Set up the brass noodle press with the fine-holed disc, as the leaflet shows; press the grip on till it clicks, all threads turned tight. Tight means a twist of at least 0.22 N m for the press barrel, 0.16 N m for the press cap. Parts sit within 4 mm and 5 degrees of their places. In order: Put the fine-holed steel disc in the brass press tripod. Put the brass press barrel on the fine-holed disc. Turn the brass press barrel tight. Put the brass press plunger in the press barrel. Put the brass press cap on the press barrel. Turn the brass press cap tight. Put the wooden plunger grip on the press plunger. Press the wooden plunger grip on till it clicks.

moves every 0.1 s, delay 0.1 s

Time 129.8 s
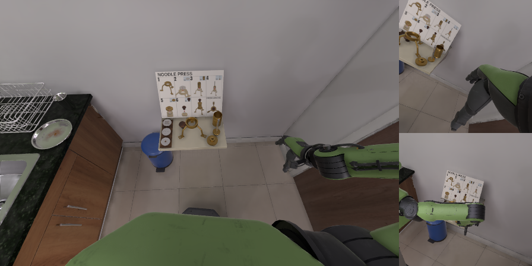C557 R583639316500600500507500600096t515488623i521606624m504606625r487607622e621533267

hold
B500500503
B501500509
B502500520
R499500501 B502500530
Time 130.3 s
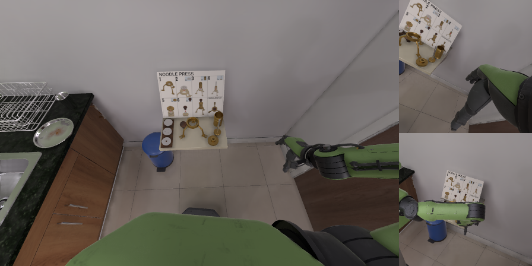C557 R583639317500600500507500600096t515488623i521606624m504606625r487607622e621533267

B503500540
B504500548
B505500557
R499500501 B505500564
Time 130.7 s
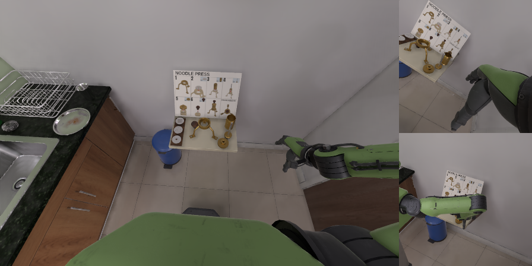C557 R583639317500600500507500600096t515488623i521606624m504606625r487607622e621533267

B505500570
B506500575
B506501579
B507501582
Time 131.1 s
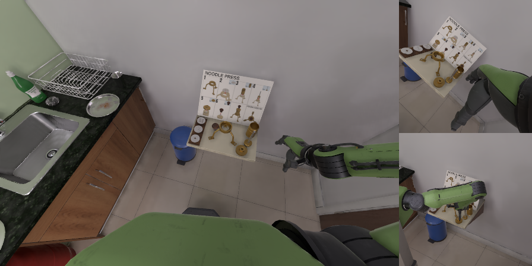C557 R583639317500600500507500600096t515488623i521606624m504606625r487607622e621533268

B507501584
R499499500 B507501584
B506501584
R499499500 B506501581
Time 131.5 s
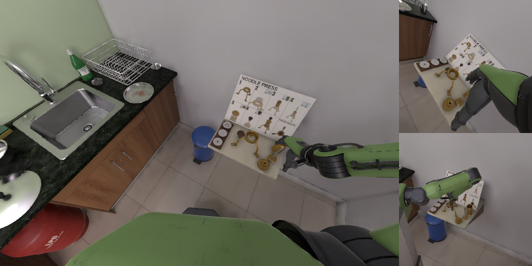C557 R583639316500600500507500600096t515488623i521606624m504606625r487607622e621533267

B506501578
B506501574
B506500569
B505500562
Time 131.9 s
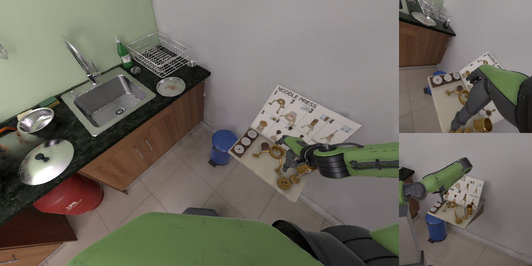C557 R583638317500600500507500600096t515488623i521606624m504606625r487607622e621533267

R500500499 B504500554
B504500546
B503500537
B502500528
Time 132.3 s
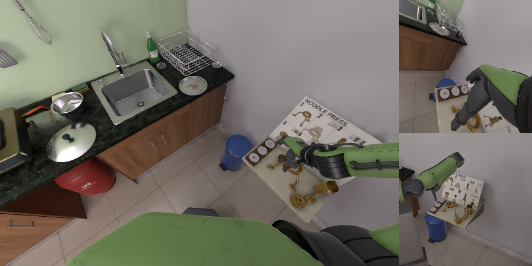C557 R583639317500600500507500600096t515488623i521606624m504606625r487607622e621533267

B501500518
R501500499
hold
hold
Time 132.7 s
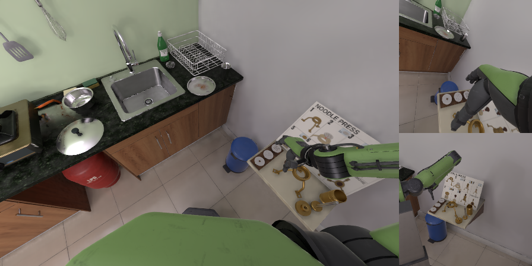C557 R583639316500600500507500600096t515488623i521606624m504606625r487607622e621533267

hold
hold
hold
hold
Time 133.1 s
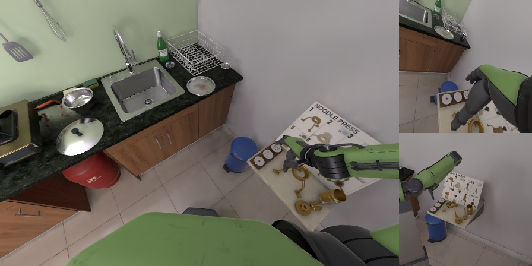C557 R583639316500600500507500600096t515488623i521606624m504606625r487607622e621533267

Ri501500500r500494501
Ri502500500m501500500r500467498
Rm502500500r502438474
Ri502500500m502500500r502445453
Rr504470450
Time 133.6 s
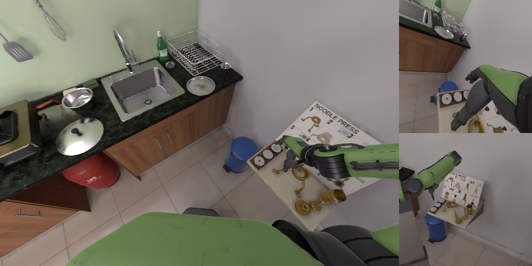C557 R583639317500600500507500600096t515488623i523605624m505606625r487556609e621533267

Rr501493473
hold
Rr500500495
R502498504501500500500t500507501i500490501m500492500
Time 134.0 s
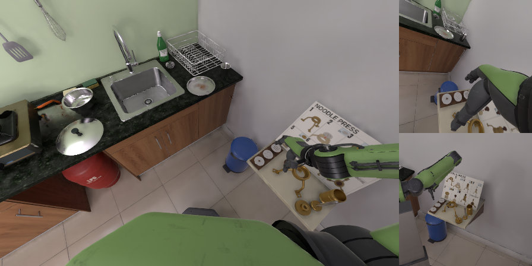C557 R583639317500600500507500600096t515488623i524605624m506606625r490540570e621533267

R508495514502500499500t500512501i500485501m500488500
R515491525504500500500t500513501i500487500m500488500
R521486534505499501500t500511500i500496500m500489500
R523484538504498503500t500506500i500497500m500495500
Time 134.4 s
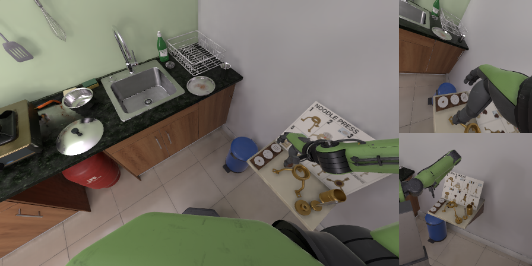C557 R588636324500600504507496600077t515500624i524590625m506594625r490540566e621531267

R523485536502496504500t500502500i500498500m501500500
R521486533499494503500t500506500i500494500m500498500r500500499
R518487530497494500500t500501500i500499500m500498500r499500500
R514488527497494497500r500500501
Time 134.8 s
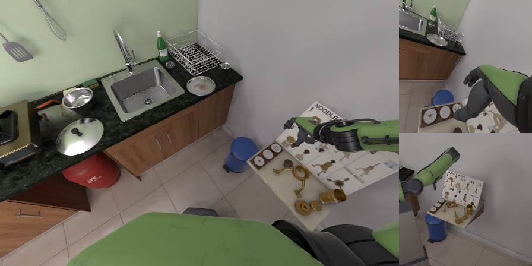C557 R596630339495600505500495600067t515506624i524587625m506590625r490540566e617524273

R510491520497496497500r500500501
R507494512498497498500
R503497505
R501499501500500499500
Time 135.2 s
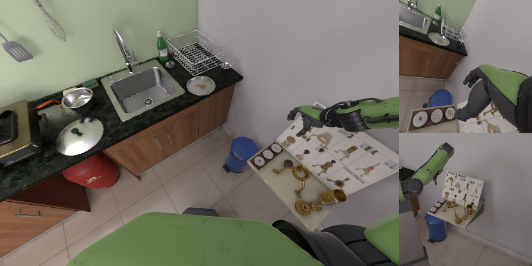C557 R601627346498600501494499600068t515506624i524588625m506589625r490540567e613521278

hold
hold
R499501500
R500503500e501504499
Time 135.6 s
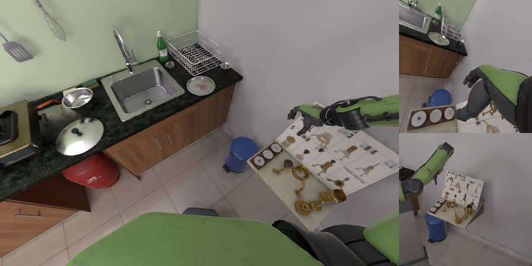C557 R601627346499600501495499600068t515505624i524588625m506589625r490540567e612521279

R500508500e501509499
R500513500e501514499
R500518500e500518500
R500522501e499520501
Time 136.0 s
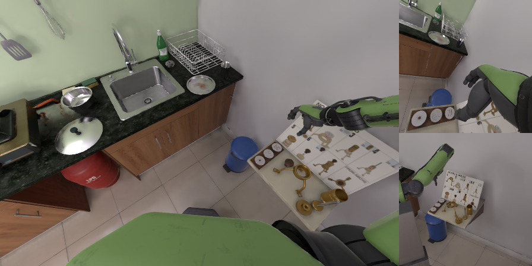C557 R601627346499600501495499600068t515505624i524588625m506589625r490540567e613522278

R500526501e498523503
R499528501e498523504
R499527500e499523503
R499526500e500523501
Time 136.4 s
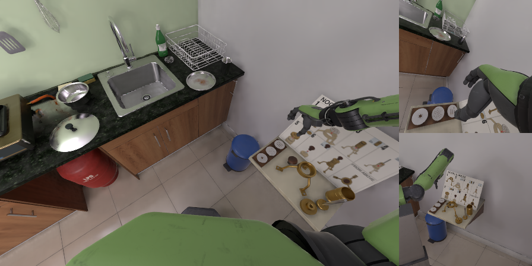C557 R601628346500600500495500600068t515505624i524588625m506589625r490540567e612522280

R500524501e500523500
R500525501e500523501
R500525501e500523500
R499525501e500523500
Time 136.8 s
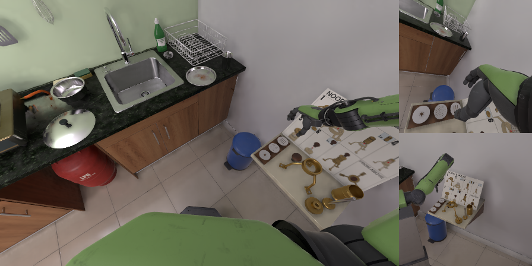C557 R601628346500600500495500600068t515505624i524588625m506589625r490540567e612522280

R499524501e500523500
R500524501e500523500
R500524501e500523500
R500524501e500523500
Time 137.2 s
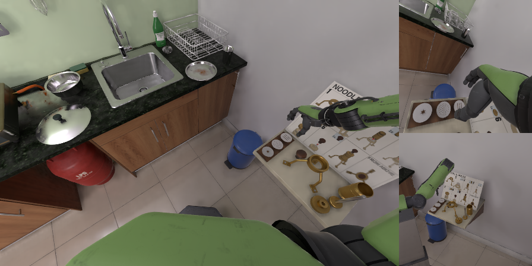C557 R601628346500600500495500600068t515505624i524588625m506589625r490540567e612522280

R499525501e500523501
R499525500e500523500
R499525500e500523500
R500525501e500523500
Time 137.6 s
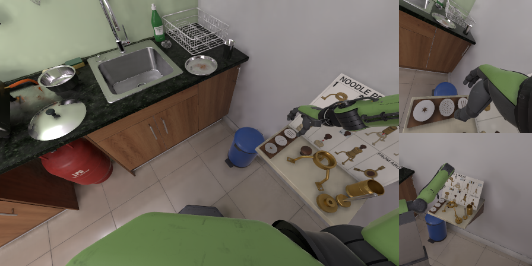C557 R601628346500600500495500600068t515505624i524588625m506589625r490540567e612522280

R500524501e500523500
R500524501e500523500
R500524501e500523500
R500524501e500523500
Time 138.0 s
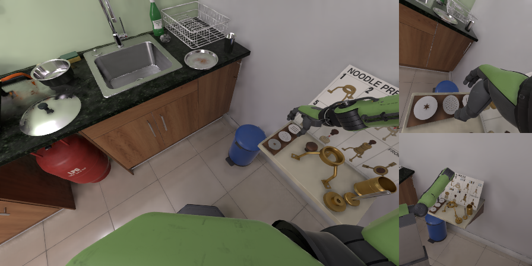C557 R601628346500600500495500600068t515505624i524588625m506589625r490540567e612522280

R500522501e501523498
R499518500e503522495
R499513500e502517496
R500508500e501510498
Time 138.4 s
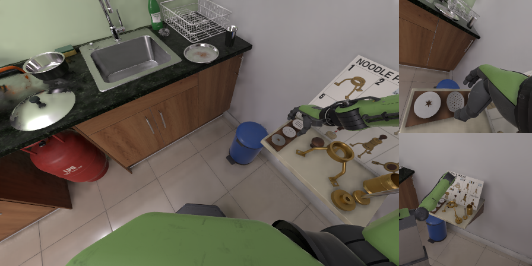C557 R601627346499600501495499600068t515505624i524588625m506589625r490540567e612521278

hold
hold
Rt500501500i500499500m500499500
R500505499500504500500t500503500r500500499
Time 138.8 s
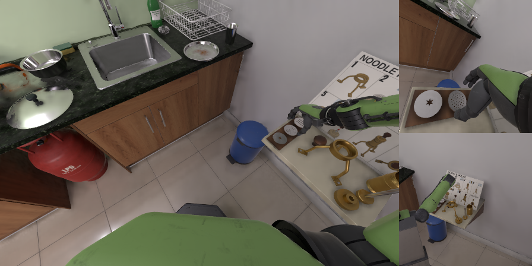C557 R601627346499600501495499600068t515505624i524588625m506589625r490540567e613521278

R499510500499508500500t500508500i500496500m500497500r500500498
R499513500499511499500t500502500i500499500m500499500r500500499
R500513500500511499500t500506500i500496500m500496500r500500499
R500512500500510500500t500498500i499500500m500499500r500500501
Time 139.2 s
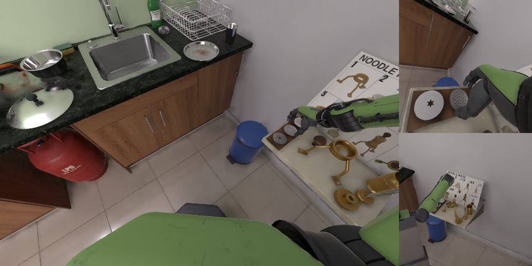C557 R601631346500600500507500600061t515510624i524585625m506587625r490540565e610522284

R500509500500507500500i500501500
R499508500500505500500i500501500
R499507500500504500500t500498500
hold
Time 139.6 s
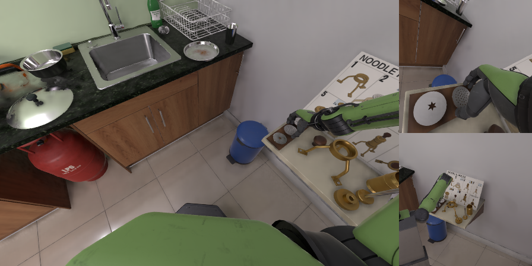C557 R601635346500600500517500599061t515509624i524585625m506585625r490540566e607523288

hold
hold
Rt500505500i500495500m500495500
hold
Rt500505500i500495500m500495500
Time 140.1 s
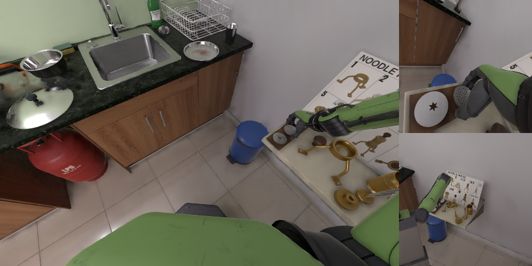C557 R601635346500600500518500598057t515511624i524583625m506583625r490540566e607523288

Rt500504500i500495500m500495500
Rt500502500i500499500m500499500
Rt500508499i500497499m500497499r500500498
Rt501513499i499495500m500496499r500500497
Rt501513499m500495499
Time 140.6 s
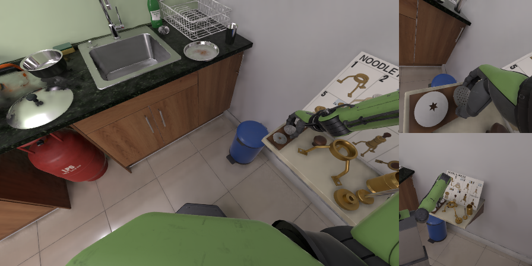C557 R601635346500600500518500598052t515513624i524580625m506580625r490540565e607523288

Rt501513499i499492500m500493499r500500497
Rm500492499r500500497
hold
Rt501513498r500501497
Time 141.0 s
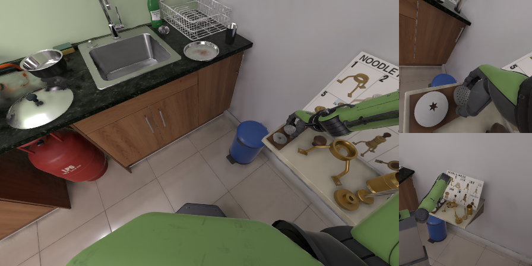C557 R601635346500600500518500598051t515514625i524579626m506579625r490540561e607523288

hold
R500499500
R500497500t500514498r500501497
R500493500e499493501
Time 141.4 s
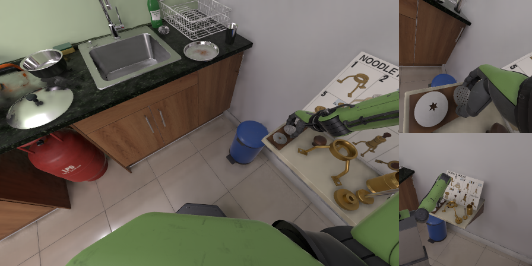C557 R601635346500600500518500598051t515514624i524579626m506579626r490541559e607523288

R500489500e498488502
R500484500e499484502
R499481500e500482500
R500478499e501479498
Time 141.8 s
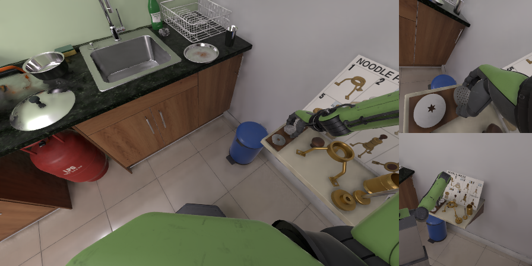C557 R601635346500600500518500598051t515514624i524579626m506579626r490542556e607522288

R500475499e502477497
R500471500e503475495
R499473500e502476497
R500475500499501499500e500477499
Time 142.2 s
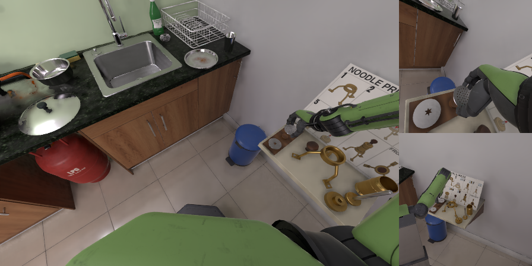C557 R601634346499600501517499599051t515514624i524579626m506579626r490542556e608521287

R500476500e500477500
R500475500e501477498
R499475499e501477499
R500476499e500477499
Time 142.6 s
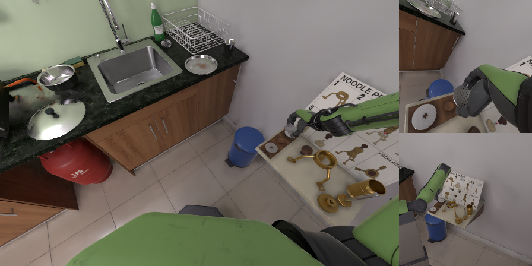C557 R601634346500600501517499598051t515514624i524579626m506579626r490542556e608521287

R500476500e500477500
R500476500e500477500
R499475500e500477499
R499475499e501477499
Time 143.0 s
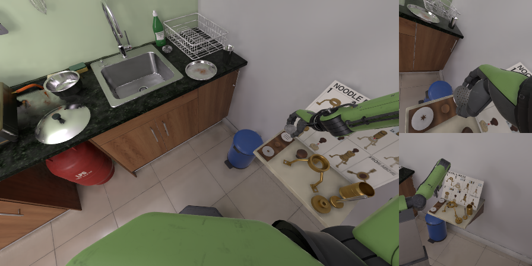C557 R601634346500600501517499598051t515514624i524579626m506579626r490542556e608521287

R500474500e501477498
R500475500e501477498
R500475500e501477499
R499477499e500477500
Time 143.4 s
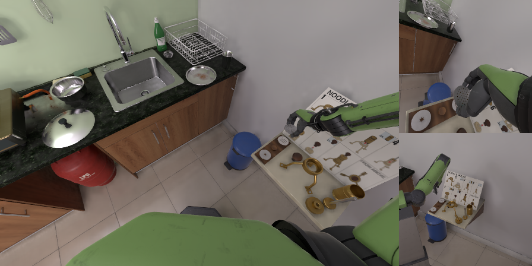C557 R601634346499600501517499598051t515514624i524579626m506579626r490542556e608521287

R500476500e500477500
R500474500e501477498
R500474500e501476498
R499475499t502514499i499493499r500501499e500477499
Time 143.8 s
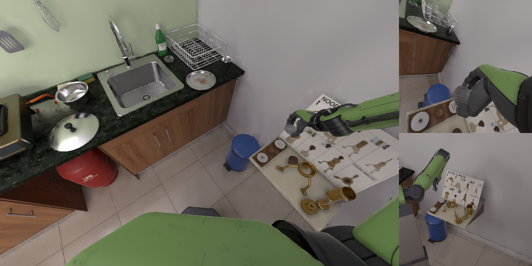C557 R601634346499600501517499598051t515514624i524579626m506579626r490542556e608521287

R499477499e499477501
R500476500e500477500
R500475500e500477499
R500475500e500477499
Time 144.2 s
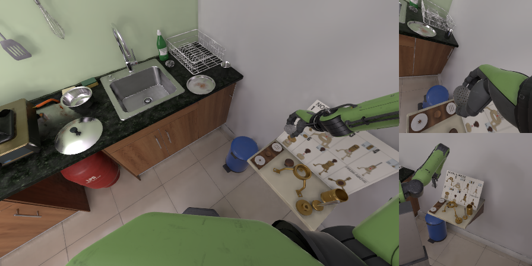C557 R601634346500600501517499598051t516514625i524579626m506579626r490543555e608521287

R500475500e500477500
R500476500e500477500
R499475500e501477499
R499475500e501477499
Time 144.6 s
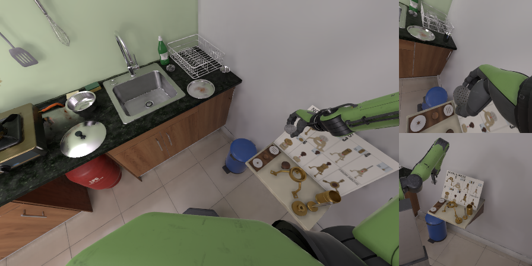C557 R601634346500600501518499598051t516514625i524579626m506579626r490543555e608521287

R499477500t500514498m500494498e499477501
R500481499e497479504
R500485499e498483504
R500489500e499489501
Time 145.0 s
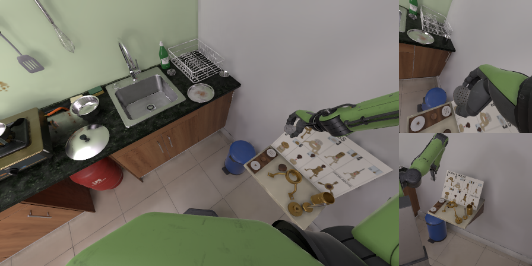C557 R601635346500600500518500598051t516514625i524579626m506579625r490543555e607522288

R499494501e499494501
hold
R500499500
hold
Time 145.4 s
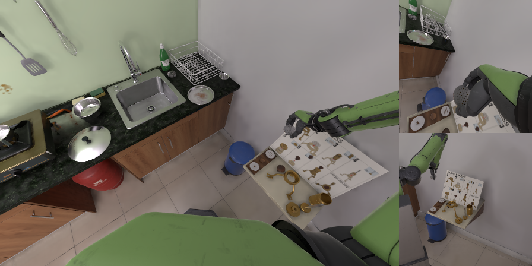C557 R601635346500600500518500598051t515514625i524579626m506579625r490543555e607523288

hold
hold
R511495502503502499500
R524490504506504498500
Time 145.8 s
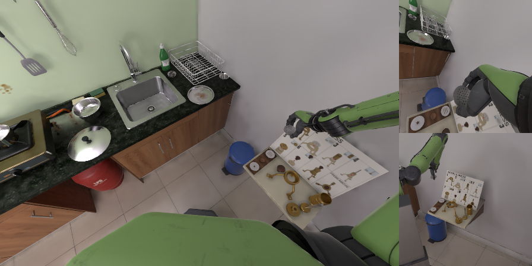C557 R601635346500600500518500598051t515514625i524579626m506579625r490543555e608523287

R538485504510507496500
R548482502512509495500
R554482498512510495500
R555484494511511494500
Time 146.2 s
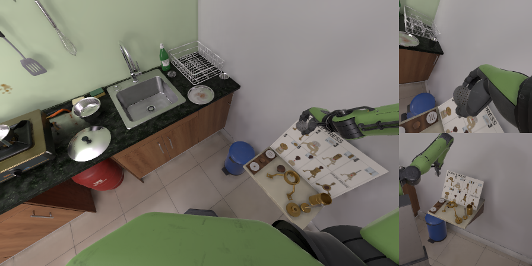C557 R618629348506599514528485595050t515514625i524579626m506579625r490543555e618527272

R555489488511513494500
R554493484510514494500
R552499478508515495500t499514498m500494499
R550505473507515495500
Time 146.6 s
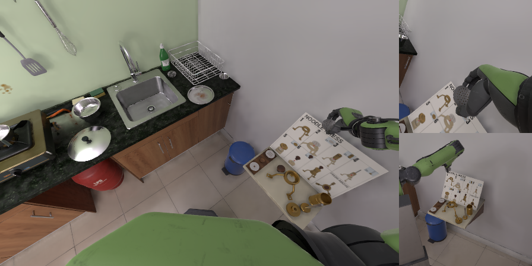C557 R642625343518595526543469585050t515514625i524579626m506579625r490543555e626538253

R545513468506516496500
R539521465504517498500
R531530464502517499500
R522537465501516501500
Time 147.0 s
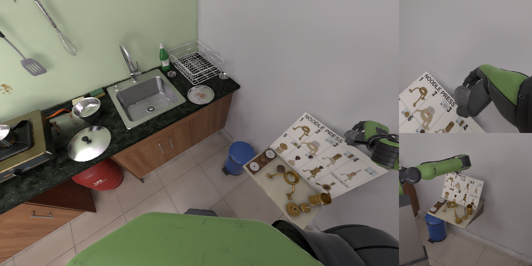C557 R660631330528592527560461570050t514514624i524579626m506579625r490543555e627559236

R510545468499515503500
R502548472498514504500
R491551478496512505500t502514498
R484550483496510506500
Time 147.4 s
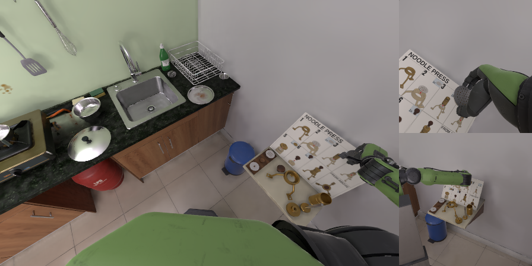C557 R664651316529594519575466556050t514514624i524579626m506579625r490543555e619584227

R476549488496508508500
R471548491495506508500
R466545495495505508500
R463543498495504509500
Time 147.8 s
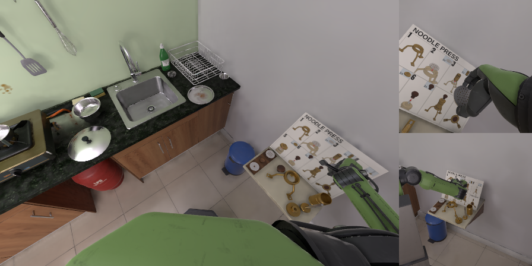C557 R654672311519598510584478550050t515514624i524579626m506579625r490543555e607603227

R460540501496502509500
R459536504496501509500
R462529505496501508500
R467523506497500507500
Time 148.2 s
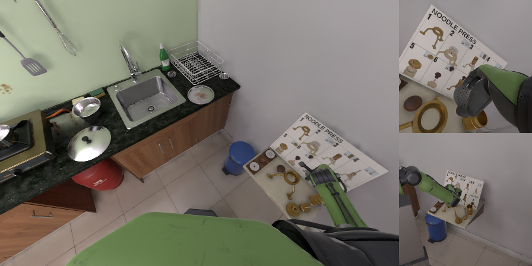C557 R637688311507600503588493548050t515514624i524579626m506579625r490543555e595615231

R475516505498500505500
R482511503498500504500
R491505502
hold
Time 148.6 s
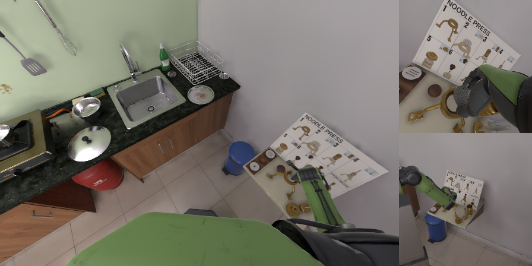C557 R627694313500600500588500548050t515514624i524579626m506579625r490543555e590619233

R499500500
hold
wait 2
R500503500501499500500
R499506500502498501500
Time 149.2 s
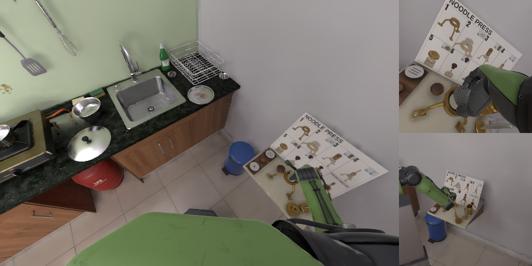C557 R627695313500600500588500548050t515514624i524579626m506579625r490543555e590619233

R499508499502497501500
R500508499501497500500
R500507500500497500500
R500506501500498500500t502510499i500495499m500495499
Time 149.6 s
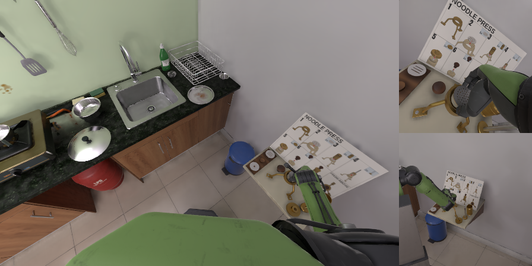C557 R627698313499600502586500552050t515514624i524579626m506579625r490543555e589620233

R500504500500499500500t500503500i500498500m500498500
Rt500499500i500501500m500501500
Rt499498500i500502500m500503500
Rt499497500i500504500m500504500
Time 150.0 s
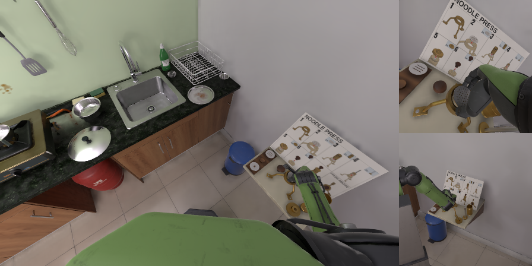C557 R627699313499600502585500553054t515512624i524581626m506580625r490543555e589620233

Rt500496500i500504500m500505500
Ri500504500m500506500r500498505
Rr500497506
Rr500497507
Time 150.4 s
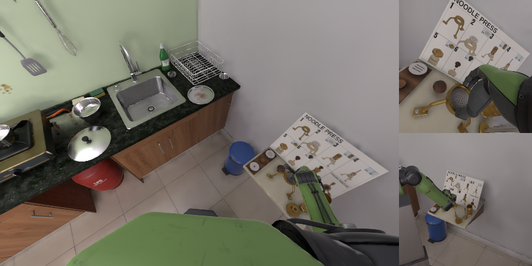C557 R627699313499600502585500553063t515508624i524585625m506587625r490541559e589620233

Rm501500500r500499506
Rm500499500
Rm500499500r500501503
hold
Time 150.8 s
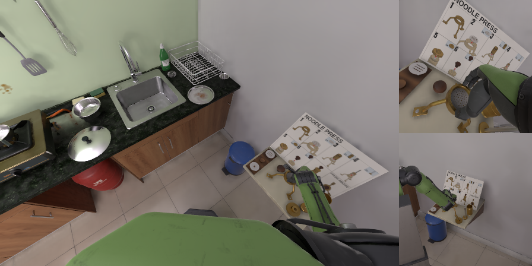C557 R627699313499600502585500553063t515508624i524585625m506586625r490540565e588620233

R500498500t500496500i500505500m500504500r500500501
R501491499500502500500t500495500i500506500m500505500
R505485496500506499500t500495500
R517488487499510499500
R528496478498514498500
